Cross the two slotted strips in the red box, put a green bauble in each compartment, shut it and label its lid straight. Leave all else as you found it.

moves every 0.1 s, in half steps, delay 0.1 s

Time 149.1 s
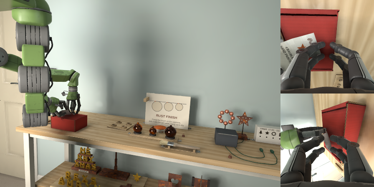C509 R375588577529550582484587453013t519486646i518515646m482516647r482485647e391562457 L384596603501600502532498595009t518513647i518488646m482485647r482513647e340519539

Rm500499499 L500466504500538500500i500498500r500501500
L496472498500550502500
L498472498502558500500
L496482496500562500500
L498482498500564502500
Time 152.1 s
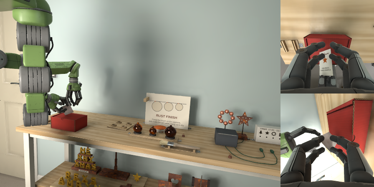C509 R376581579534545582472589463013t519486646i518515646m482515647r482485647e390562460 L384581604500600501595500468011t518514647i518487646m482486647r482513647e340512540

R499504506519524514500
R499504506519524514500m500500499
R499504506519524514500
R499504506517522514500
R500504504513518511500
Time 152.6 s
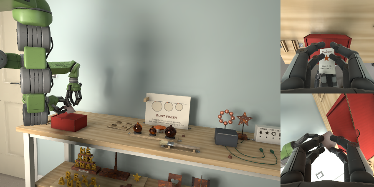C509 R377582582546537581455588486013t519486646i518515646m482515646r482485647e387563464 L384581604500600501595500468011t518514647i518487646m482486647r482513647e340512540

R500502504511512509500
R500502500506506505500
hold
R500498498
hold
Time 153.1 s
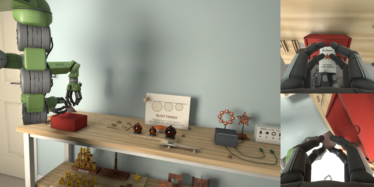C509 R377583583552534579449586497013t519486646i518515646m482515646r482485647e385563467 L384581604500600501595500468011t518514647i518487646m482486647r482513647e340512540

Rm500501501
hold
hold
R498498496
Rm500499500
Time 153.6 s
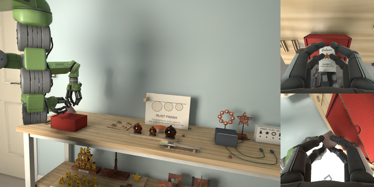C509 R377583583552534579449586497013t519486646i518515646m482516647r482485647e385563467 L384581604500600501595500468011t518514647i518487646m482486647r482513647e340512540

hold
hold
hold
Rm500499499
Ri500493498
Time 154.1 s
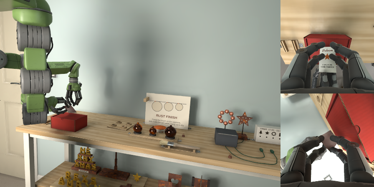C509 R377583582552534579449586497013t519486646i518515646m482516647r482485647e385563467 L384581604500600501595500468011t518514647i518487646m482486647r482513647e340512540

hold
Ri500493498
Ri500494498
Ri500494498
hold
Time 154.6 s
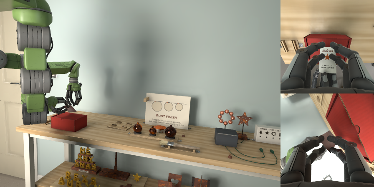C509 R377583582552534579449586497005t519486646i518507644m482515646r482485647e385563467 L384581604500600501595500468011t518514647i518487646m482486647r482513647e340512540

hold
hold
hold
hold
hold
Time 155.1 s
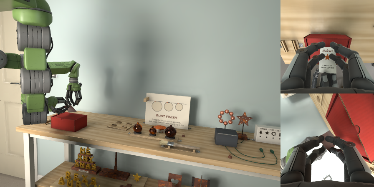C509 R377583582552534579449586497001t519486646i518503643m482515646r482485647e385563467 L384581604500600501595500468011t518514647i518487646m482486647r482513647e340512540

R498502500504504504500 Lt500505500i500494501m500495500r500506500
R498508500507510507500
R498512500511514509500 Li500495500
R496514502513516513500
R496516502513516513500 Lm500499500
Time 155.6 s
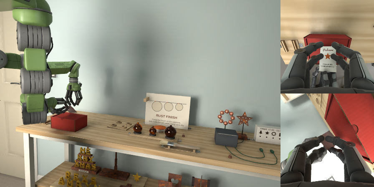C509 R377584583555532577445584504001t519486646i518503643m482515646r482485647e383563469 L384581604500600501595500468020t518518647i518482647m482482647r482518647e340512540

R496516500509514513500 L498500496
R497520494499510510500 L495510488
R497520492491506509500 L494522477
R495518490483502507500 L493530469
R495518490479500508500 L493530471
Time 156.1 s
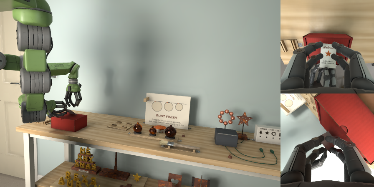C509 R376590582559536572438578513001t519486646i518503643m482515646r482485647e381563472 L384584603500600501595500468021t518519647i518481646m482481647r482519647e339515538

R497518492477500508500 L494532475
R499518494477500508500 L496530482
R498512496481500506500 L495526486
R498510496486500505500i500502501 L495522490
R500508496492500503500i500505503 L497514492
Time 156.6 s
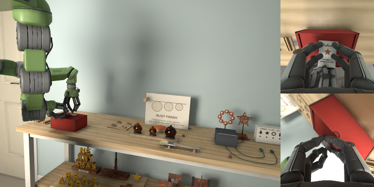C509 R375594581557552564433574499000t519485646i518500642m482514646r482485647e380561475 L382592597500600501595500468021t518519647i518481646m482481647r482519647e337523534

Ri500507504
hold
hold
hold
Ri500506502
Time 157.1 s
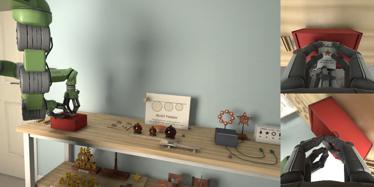C509 R375595580556555562432573496000t519485646i518499642m482514646r482485647e380561475 L382594597500600501595500468021t518519647i518481646m482481647r482519647e337524533

L498498500
Ri500505501
L498498500
hold
Ri500507503
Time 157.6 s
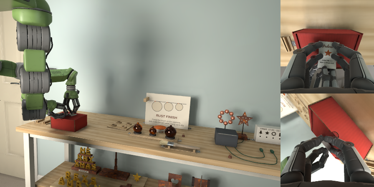C509 R375595581556555562432573496000t519485646i518499641m482514646r482485647e380561475 L382594597500600501595500468021t518519647i518481646m482481647r482519647e337524533

L500500498
R500500496i500508504 L502502496498500502500
R500498498 L502502496494500501500
R502498498500496500500 L503502494492500503500
R506498499500492500500i500507503 L501504494492500503500
R506500497502490500500i500506502 L501504494492500503500
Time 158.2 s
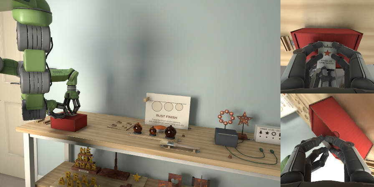C509 R375594581555556562432573495000t519485646i518501643m482515646r482485647e380561475 L383594597499600498595500468021t518519647i518481646m482481647r482519647e338521536

R509502495502492498500i500505501 L501502494492500501500
Ri500503500 L501498494494500501500
R502500496500498500500i500502499
Ri500500499
Ri500499499
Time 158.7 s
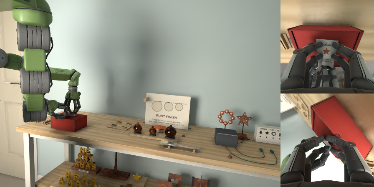C509 R377594580552555565432573491003t519485646i518504643m482515646r482485647e382562472 L383595596497600492595500468021t518519647i518481646m482481647r482519647e341515539

Ri500497500
Ri500496500
Ri500498500 L496498496
Ri500500501 L497498494
Ri500501500
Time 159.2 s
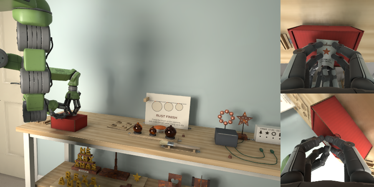C509 R377594580551556565432573491000t519485646i518501643m482515646r482485647e382562472 L383595596497600492595500468021t518519647i518481646m482481647r482519647e341515539

hold
hold
hold
L498502498
L498504498
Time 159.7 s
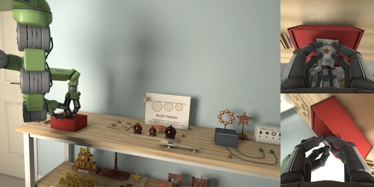C509 R377594580551555565432573491001t519485646i518502643m482515646r482485647e382562472 L383595595497600492595500468021t518519647i518481646m482481647r482519647e341516539

L498506498
L498508498
R500500500 L496510496
R500500502 L496514496
R500500504 L496516496502500498500t500502500e493532489
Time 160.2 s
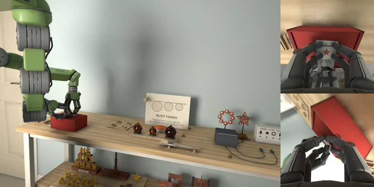C509 R377594580551555566432573491001t519485646i518502643m482515646r482485647e382562472 L383596596497600492595500468020t518518646i518481646m482481647r482519647e341515540

R499500506 L495518493506500499500
R499500508 L495520491508500499500t501503501i500499501
R499498508 L495522491508500499500
Ri500501501 L495522491506500499500i500499502
R500500504i500502501 L495524493506500499500
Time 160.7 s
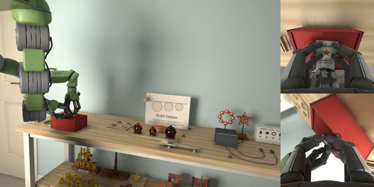C509 R377594582551555565432573491000t519485646i518502642m482516647r482485647e382562474 L383597596500600499595500469020t518518646i518482646m482481646r482519647e338524535

R500500502i500503502
Li500498502
Ri500504502 Lm500499501
Ri500504501 Lt500503502
Ri500504500 Li500497502
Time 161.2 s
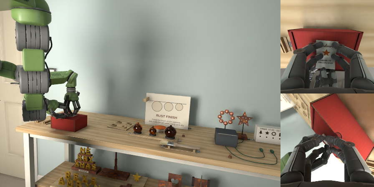C509 R377594582551555565432573491001t519485646i518503644m482516647r482485647e382562474 L383597596501600503595500469020t519518646i518482646m482481646r482519646e337528533

Lr500500501
Ri500503500 Lm500499501
hold
Lt500504501i500497502
Ri500503502m500499500
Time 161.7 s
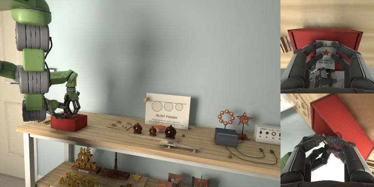C509 R377594582551555566432573491001t519485646i518502642m482516647r482485647e382562474 L383597596501600503595500469020t519518647i518482646m482481646r482519646e337528532

Ri500502502
Ri500501502 Lt500504501i500496502r500501501
hold
Lt500504501
R500500500504500498500 L495524493500500500500
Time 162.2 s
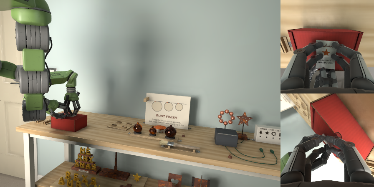C509 R376594582551555566432573491001t519485646i518502643m482516647r482485647e382562474 L383597596501600503595500469021t519519647i518482646m482481646r482519647e337528533

R500498500506500499500i500501500 L495526493i500495502m500498501
R500498498506500497500 L495526493502500500500
R500496498506500497500i500502499
R498496498508500497500i500503500
R496496498508500499500i500502500 Lr500502501
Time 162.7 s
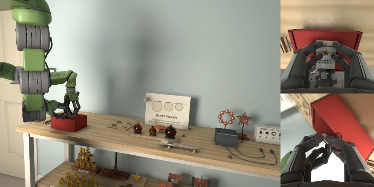C509 R377594581552552568434575494001t519485646i518503643m482517648r482485647e382562473 L383597596502600505595500469023t519521647i518482647m482481646r482518646e336529531

R496496496508500499500i500500501 Lt500501500
R498498496508500497500i500499500
R500498498508500497500 Lt500500501i500495502
R500498498508500497500i500499500
R500496498508500497500i500499500 Lm500499502r500502502
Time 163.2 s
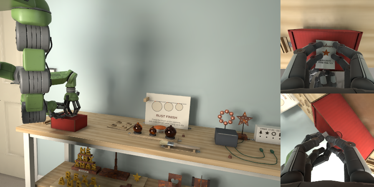C509 R376593581553545571435576500002t519485646i518503643m482515647r482485647e383563471 L383597596502600505595500469023t519521647i518482647m482481646r482518646e337529531

Li500494501r500503502
R500500500 Lt499500500
L494528495t499499500
hold
Lt500499499i500497501
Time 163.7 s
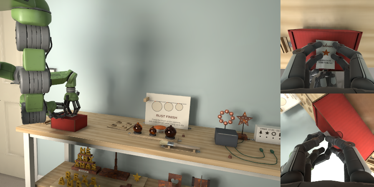C509 R376592580554542573436577503001t519485646i518503643m482515647r482485647e383563470 L383596596502600505595500469025t518520647i518479647m482481647r482518647e337529531

Li500498501r500504501
hold
R502502504 Li500498501
Li500498501
Li500498501r500503502
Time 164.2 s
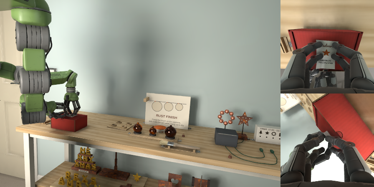C509 R376592580554542573436577503001t519485646i518503643m482515647r482485647e383563470 L383597596501600505595500469023t518519646i518480647m482482646r482519646e337529532

Li500499501
Lm500498502
R502502498500498500500 L497524494
R502498480496490502500 L497512494
R508490461492482503500 L497498494498500500500i500500501m500497502
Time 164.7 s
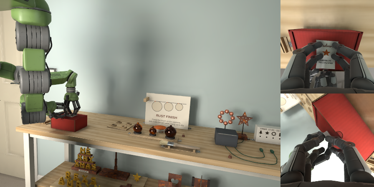C509 R376592580554542573436577503001t519485646i518503643m482515647r482485647e383563470 L383596596501600505595500469023t518519646i518480647m482482647r482519646e337529532

R528480452484472499500 L495478491
R554468453478466494500 L495462488
R582460461475464486500 L492462475i500501499m500500499r500499499
R601454473472464481500 L489478465502500500500m500502498r500498499
R612454482470464477500 L487500467502500500500i500501499r500498499
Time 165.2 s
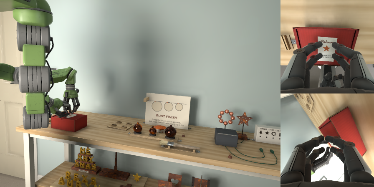C509 R386587571537553577441577475001t519485646i518503643m482515647r482485647e393563452 L382591594501600504595500469023t518519646i518480648m482479648r482521648e335530529

R612456486470464477500 L490514475
R608460486472466477500 L493524485500500500500
R600460487474468480500 L497526492
R579468487478474482500 L496524496
R555476491485482487500 L496520496
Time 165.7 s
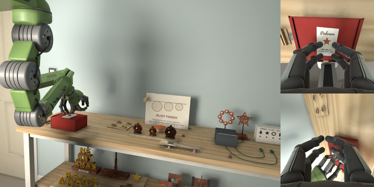C509 R414576567524566571469575442001t519485646i518503643m482515647r482485647e392559449 L380594588501600505595500469022t518519646i518481647m482481646r482520647e332536524

R527488494493490493500 L498516498
L498514498
R498500498498500498500 L496516498
L496520498
L496520498500500500500m500500501
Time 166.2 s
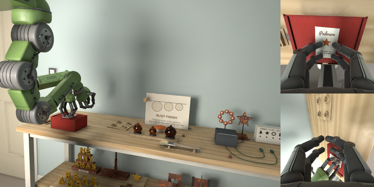C509 R421573565522569569478572434001t519485646i518503643m482515647r482485647e392558453 L381597588502600505595500469022t518519646i518481647m482481646r482519646e332536524

hold
hold
L496518498
L496510500
L498500500
L498490504498500500500
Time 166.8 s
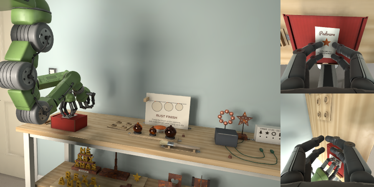C509 R421573566522569568479572434001t519485646i518503643m482515647r482485647e392558453 L381597588502600505595500469022t518519646i518481646m482481646r482519646e333536524

L499482506498500500500m500500501r500501501
L500482504
hold
Lm500500499r500499499
hold
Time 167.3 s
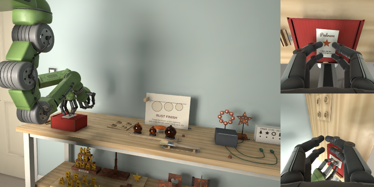C509 R421573566522570568479572434001t519485646i518503643m482515647r482485647e392558453 L381594589501600503595500469022t518519646i518481647m482481647r482520647e333535525

hold
hold
L498500500
R496498496 L498500500
L498500500
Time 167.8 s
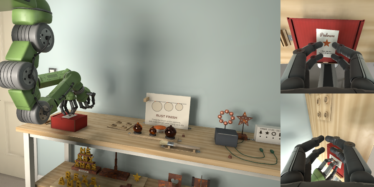C509 R421574566522570568478572434001t519485646i518503643m482515647r482485647e392558453 L381595589501600503595500469022t518519646i518481647m482481646r482519646e333535525

hold
hold
Lt500498500i500503500m500502500r500498500
L496500496t500496500i500505500m500504500r500496500
L495502493502500500500t500496500i500505500
L497504494t500496500i500505500m500504500r500496500
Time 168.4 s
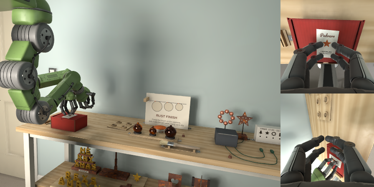C509 R421573566522570568479572434001t519485646i518503643m482515647r482485647e392558452 L381595589501600503595500469018t518517646i518483647m482483646r482517646e333535525

L498506496t500496500i500505500m500504500r500496500
L498510498t500496500i500505500m500504500r500496500
L498512498t500496500i500505500m500504500r500496500
L498514498t500496500i500505500m500504500r500496500
L498514498t500496500i500505500m500504500r500496500
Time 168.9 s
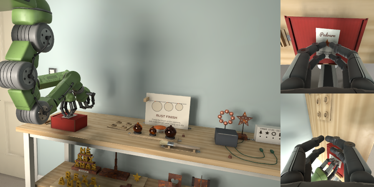C509 R421573565522570568479572434001t519485646i518503643m482515647r482485647e392558452 L381597589501600504595500469005t518511646i518490647m482488646r482511646e333536525

R498500500 L496518498t500496500i500504500m500504500r500496500
L496520498t500496500i500503500m500504500r500496500
L496518498m500504501r500496501
L496508498t501500500m500504501
L496498500t501495498i500508497m500506498r500495498
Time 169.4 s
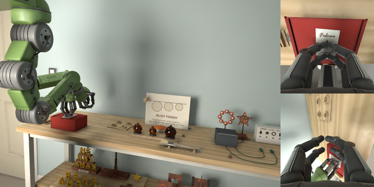C509 R421573565522569568479572434001t519485646i518503643m482515647r482485647e392558453 L381597589502600505595500469000t518507647i518493647m482492646r482507646e333536525

L501488510t500491496i500512494m500510495r500490495
L504482520498500500500t500490496i500513494m500511494r500488494
L508488527t500490495i500514493m500512494r500488494
L506504523t500490495i500515493m500513494r500487494
L505514514500500500500t500489495i500516492m500514493r500486493
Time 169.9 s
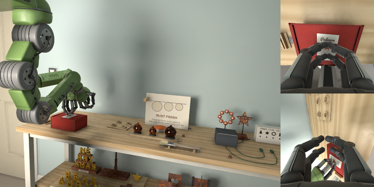C509 R421574566522570568479572434001t519485646i518503643m482515647r482485647e392558452 L382595593501600503595500469000t518506647i518495647m482494646r482506646e335532529

L501518506t500488494i500518491m500515492r500484492
L498516500t500494497i500509496m500506497r500493497
L496520498t500492496i500513494m500510495r500489495
Lt500488494i500517491m500515492r500484492
hold
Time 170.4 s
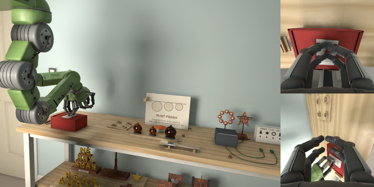C509 R421573565522569568479572434001t519485646i518503643m482515647r482485647e392558452 L383597595502600504595500469000t518505646i518495646m482494646r482505646e336529531

L494508497
L494498495
L494486495
L495476493
L497478494
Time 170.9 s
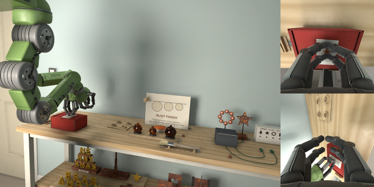C509 R421574566522570568478572434001t519485646i518503643m482515647r482485647e392558453 L383596595501600503595500469000t518505646i518495646m482494646r482505646e336530531

hold
L498496498
hold
Rt500497501i500515504m500502500r500497500 L498496500t500489495i500517492m500515493r500485493
Rt500492501i500520504m500508500r500492500 L496478500t500496497i500509495m500507496r500493496
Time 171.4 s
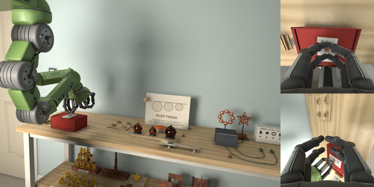C509 R421573565522569568479572434001t519485646i518503643m482515647r482485647e392558452 L382594595501600503595500469000t518505646i518495646m482494646r482505646e336529531

Rt500489501i500521503m500511500r500489500 L492458499t500510500i500492500m500492500r500509500
Rt500492500 L478444498504500498500t500517500i500480501m500480501r500520501
Rm500505500 L458442500506500499500t500519501i500479501m500480501r500520501
L431444504510500497500
L411448506514500495500t500505500i500494500m500495500r500506500
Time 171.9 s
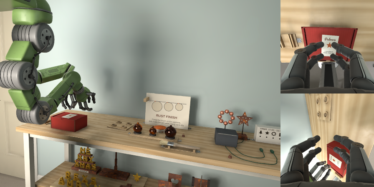C509 R421574566522570568478572434035t519475647i518525647m482526647r482475647e392558452 L378584595502600505595500469025t518521646i518480647m482479646r482520646e333529529

L403452507514500495500
L409456508514500497500
L427464506510500499500
L449476503508500499500
L476486502
